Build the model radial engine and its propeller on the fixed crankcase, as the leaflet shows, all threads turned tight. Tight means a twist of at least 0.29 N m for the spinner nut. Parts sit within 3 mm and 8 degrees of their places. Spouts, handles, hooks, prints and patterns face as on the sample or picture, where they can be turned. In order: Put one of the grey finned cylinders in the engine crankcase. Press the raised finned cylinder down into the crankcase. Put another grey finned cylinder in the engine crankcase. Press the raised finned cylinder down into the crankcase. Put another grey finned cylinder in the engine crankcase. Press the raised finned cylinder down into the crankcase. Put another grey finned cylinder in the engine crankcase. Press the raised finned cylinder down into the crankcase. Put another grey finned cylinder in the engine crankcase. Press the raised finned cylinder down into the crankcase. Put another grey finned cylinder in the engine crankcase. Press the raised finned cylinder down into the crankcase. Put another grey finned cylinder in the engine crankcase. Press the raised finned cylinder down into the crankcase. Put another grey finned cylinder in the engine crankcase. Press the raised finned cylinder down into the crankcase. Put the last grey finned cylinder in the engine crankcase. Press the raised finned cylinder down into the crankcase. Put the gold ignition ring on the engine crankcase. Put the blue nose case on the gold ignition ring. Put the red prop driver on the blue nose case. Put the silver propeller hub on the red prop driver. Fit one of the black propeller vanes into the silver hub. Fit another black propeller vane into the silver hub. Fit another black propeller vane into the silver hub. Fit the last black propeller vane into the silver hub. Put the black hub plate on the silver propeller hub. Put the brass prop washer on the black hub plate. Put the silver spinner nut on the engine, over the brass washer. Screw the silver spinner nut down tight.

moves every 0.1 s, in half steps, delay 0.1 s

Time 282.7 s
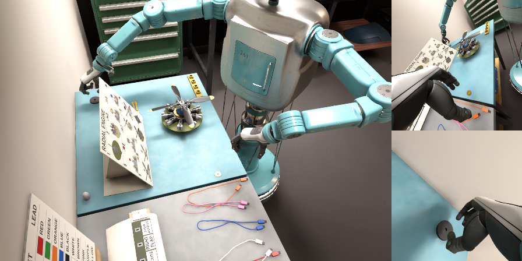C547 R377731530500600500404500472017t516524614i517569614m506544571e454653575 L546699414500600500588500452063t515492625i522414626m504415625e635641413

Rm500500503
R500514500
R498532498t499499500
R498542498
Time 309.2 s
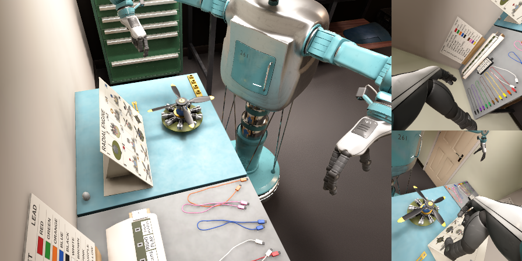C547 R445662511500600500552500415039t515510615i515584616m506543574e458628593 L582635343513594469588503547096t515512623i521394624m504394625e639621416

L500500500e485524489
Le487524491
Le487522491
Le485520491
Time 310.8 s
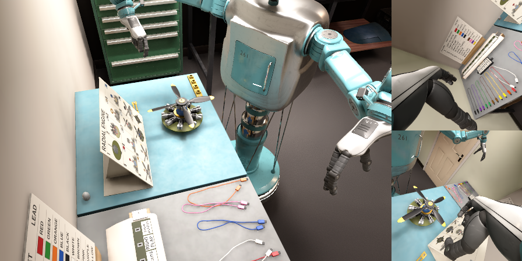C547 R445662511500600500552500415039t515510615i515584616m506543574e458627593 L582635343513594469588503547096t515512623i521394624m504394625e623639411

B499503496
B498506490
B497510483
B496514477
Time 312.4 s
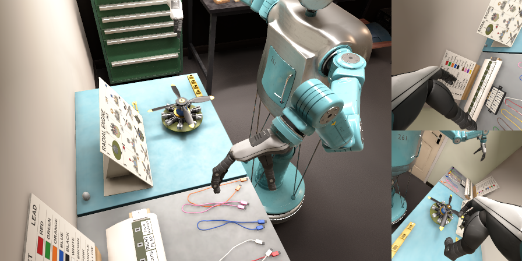C547 R484662551500600500503500400039t515510615i515584616m506543574e530627616 L521635337496594467600503498096t515512623i521394624m504394625e592639378

B489549420
B489550419
B489551418
B489551418
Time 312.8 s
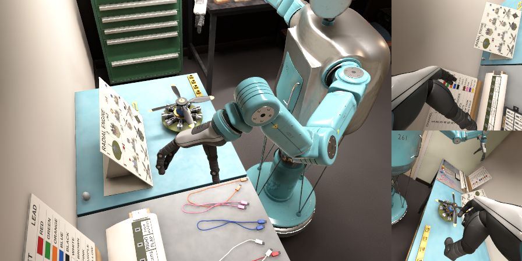C547 R509662563500600500478500402039t515510615i515584616m506543574e570627614 L492635346488594469596503473096t515512623i521394624m504394625e571639368

B488550418
B488550419
B489549420
B490548422
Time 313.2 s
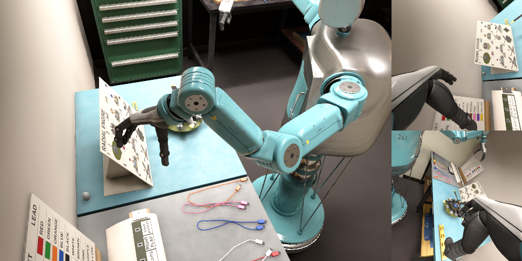C547 R537662567500600500454500411039t515510615i515584616m506543574e609627601 L465635362481594473586503450096t515512623i521394624m504394625e547639363

B490547425
B490545428
B490542431
B490540435
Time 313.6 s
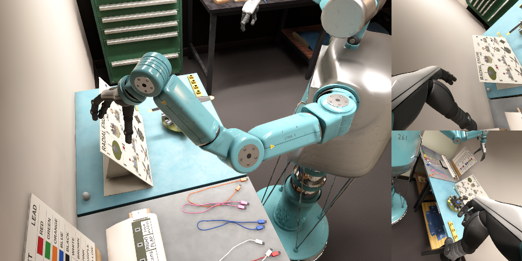C547 R562662565500600500435500424039t515510615i515584616m506543574e641627581 L445635382475594478572503431096t515512623i521394624m504394625e525639364

B491537439
B491534444
B492531449
B493528454
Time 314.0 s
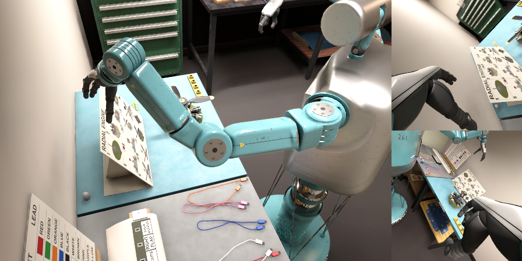C547 R582662559500600500422500437039t515510615i515584616m506543574e663627560 L433635401471594483558503419096t515512623i521394624m504394625e507639369

B494525459
B494521465
B495517472
B496513478
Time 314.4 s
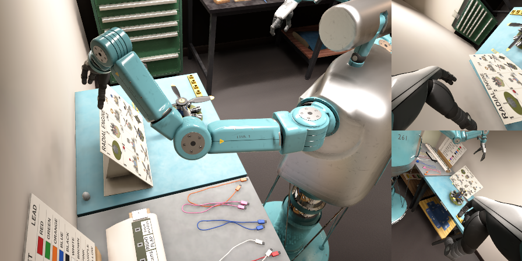C547 R594662554500600500415500447039t515510615i515584616m506543574e675627543 L427635415469594487548503412096t515512623i521394624m504394625e496639374

B497510484
B498506491
hold
hold
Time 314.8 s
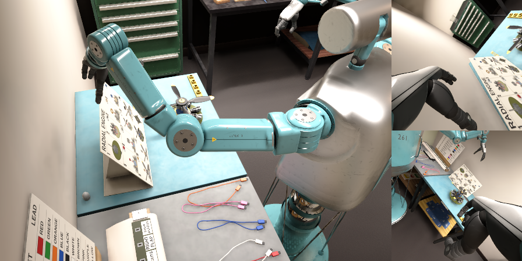C547 R598662551500600500413500451039t515510615i515584616m506543574e679627536 L425635419469594488544503410096t515512623i521394624m504394625e492639376

hold
hold
hold
hold
R500508500e500520504 L500506502
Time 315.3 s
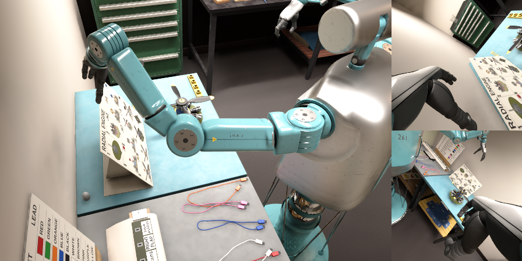C547 R598662551500600500413500451039t515510615i515584616m506543574e679627536 L425635419469594488544503410096t515512623i521394624m504394625e492639376

R500520502e495546508 L498520502e497524506
R498536502e493568511 L498538502e493542509
R498548502e493576511 L498550504e493554505
R500550502e495570510 L498548502e494552501
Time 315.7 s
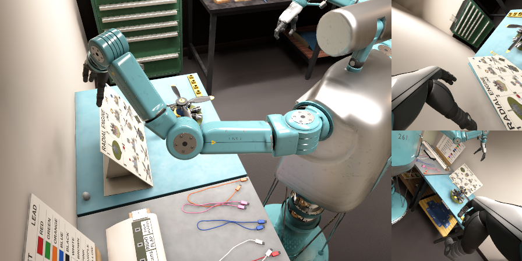C547 R597666552500600500413500451039t515510615i515584616m506543574e678636538 L425639420469594488544503410096t515512623i521394624m504394625e491644377

R500542500e495560508 L500542498e492546501
R500538500e495556508 L502538498e492544503
R500536500498500500500e495554508 L500536500498500498500e491542505
R500542500e495560508 L498542502e492546503
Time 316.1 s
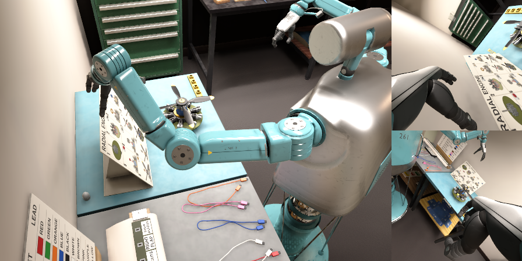C547 R597676552500600500413500451039t515510615i515584616m506543574e678650539 L425649420469594488544503410096t515512623i521394624m504394625e490654378

R500546500e495564508 L500546500500500500500e492552503
R500538500e495556508 L500538500e492548501
R500536498e495556508 L500536498e492544501
R502538498e493560507 L502538498e492546501
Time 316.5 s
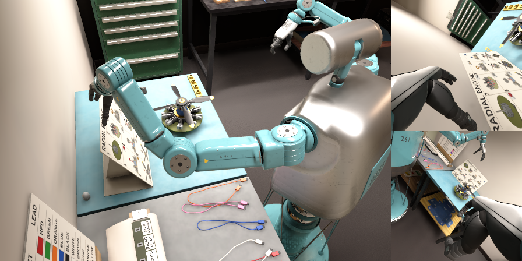C547 R597684552500600499413500451039t515510615i515584616m506543574e677662541 L425658420469594488544503410096t515512623i521394624m504394625e488664378

R500532500e491558507 L502532498e492542503
R502518498502500500500e489550509 L502516498e491530507
Re491532505 L502502498
hold
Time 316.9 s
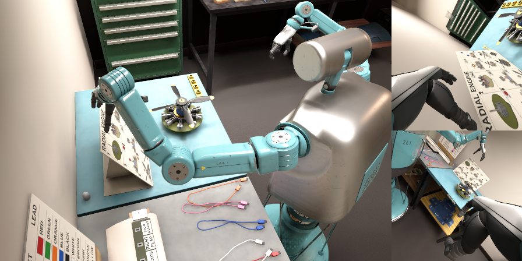C547 R598691552500600500413500451039t515510615i515584616m506543574e675674542 L425664420469594488544503410096t515512623i521394624m504394625e486673379

hold
R500502500
hold
hold
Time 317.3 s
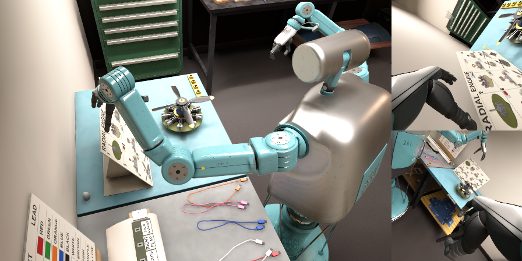C547 R598691551500600500413500451039t515510615i515584616m506543574e675675542 L425664419469594488544503410096t515512623i521394624m504394625e486673379

hold
hold
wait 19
L492504481t500493501i500507501m500503500
L482508460t500487501i500513501m500509500
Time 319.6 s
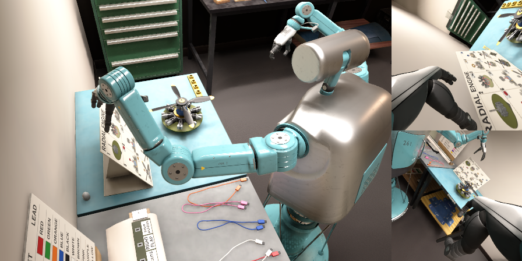C547 R598691551500600500413500451039t515510615i515584616m506543574e675675543 L425664420469594488544503410096t515512623i521394624m504394625e486673379

L470512437502498500500t500484501i500515501m500513500
L461514420t500487500i500513500m500512500
L456520411500498498500t500487500i500513500m500512500
L456526413500498498500t500486500i500512500m500512500
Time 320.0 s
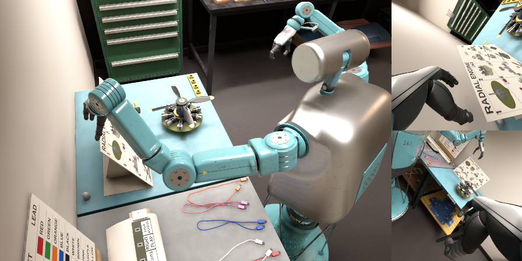C547 R598691551500600500413500451039t515510615i515584616m506543574e675675543 L420666407469594488545504411073t515496624i521411625m504406625e487672373

L457544424t500488500i500511500m500512500
L460562436500496500500t500496500i500505500m500512500
L466580457t500498500i501504500m500505500
L474590477t500498500m500505500
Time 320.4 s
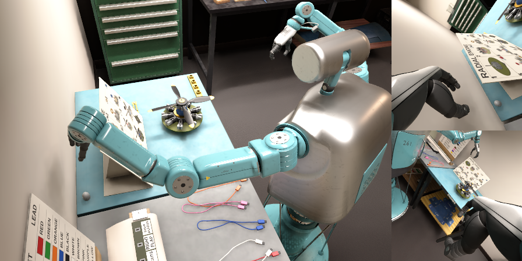C547 R598691551500600500413500451039t515510615i515584616m506543574e675675543 L411676391471595488547503412045t515483624i521424625m504421625e489672367

L480598494500500500500t500492499i500506499m500501499
L484598500t500499500i500501500m500502500
L487590507t500494500i500504500m500503500
L491580509t500502501i500498501m500501501
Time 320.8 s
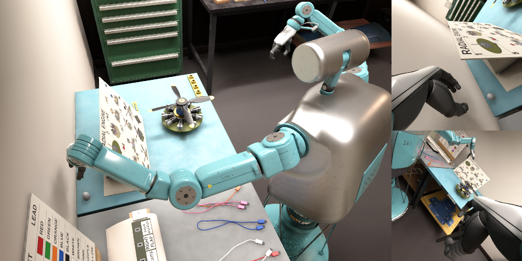C547 R598691551500600500413500451039t515510615i515584616m506543574e675675543 L406696388471595488547503412037t515479624i521428625m504425625e491681363

L493570511t500502500
L495562512
L497556512
L499554512
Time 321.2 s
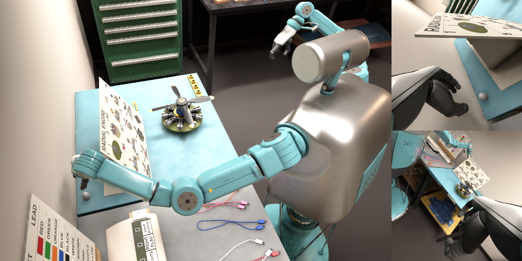C547 R598691551500600500413500451039t515510615i515584616m506543574e675675543 L404711390471595488547503412039t515480624i521426626m504426626e493689363

L498556516
L498554516
L499548514
L499540510
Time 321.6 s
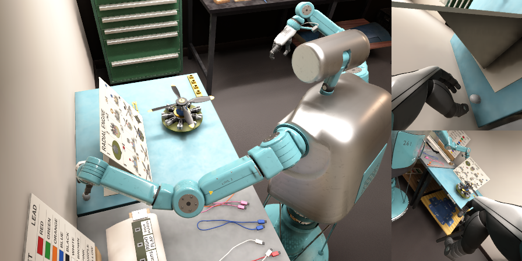C547 R598691551500600500413500451039t515510615i515584616m506543574e675675543 L404723393471595488547503412040t515481624i521426626m504426626e494694364

L499524506
hold
L500500500
hold
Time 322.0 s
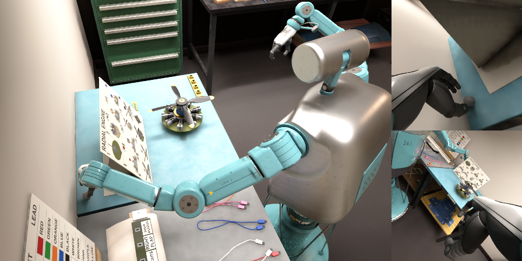C547 R598691551500600500413500451039t515510615i515584616m506543574e675675543 L404728395471595488547503412040t515481624i521426626m504426626e495696365

hold
L496512498
L494526497
L492536497
L490538495
